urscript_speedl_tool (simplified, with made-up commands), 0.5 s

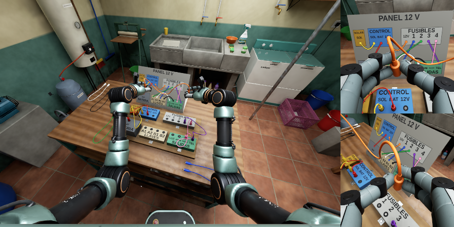R 102 425 543, -45 45 77, 84 -7 53, 4, tips 0 -11 145, 12 8 146, -12 13 146. L -142 426 595, 25 42 87, 94 10 -31, 4, tips 0 10 145, 12 -9 146, -12 -13 146. Base. Head 0 48. Camera 747, 0 74 67, 100 0 0

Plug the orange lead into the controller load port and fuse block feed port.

right: speedl(in_tool([-0.001, 0.001, -0.002, 0.00, 0.00, 0.00]), a=5)
right: rq_move(255)
right: set_thumb([0.000, 0.000, 0.000])
right: set_index([0.000, 0.000, 0.000])
right: set_middle([0.000, 0.000, 0.000])
left: speedl(in_tool([0.001, 0.002, -0.001, 0.00, 0.00, 0.00]), a=5)
left: rq_move(255)
left: set_thumb([0.000, 0.000, 0.000])
left: set_index([0.000, 0.000, 0.000])
left: set_middle([0.000, 0.000, 0.000])
set_base([0.000, 0.001, 0.000])
set_head([0.00, 0.00])
